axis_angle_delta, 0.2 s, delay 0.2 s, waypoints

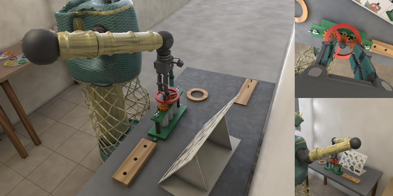R 514 -214 239, 0 0 -100, 2 -100 0, 47. Base. Camera 982 -1028 862, -47 65 -59, 85 52 -10

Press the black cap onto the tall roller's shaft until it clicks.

position: -1.6 -7.6 5.8; rotation: -0.67 -0.54 -0.51 0.2; gripper: 6.0
base: 0.0 0.0 0.0
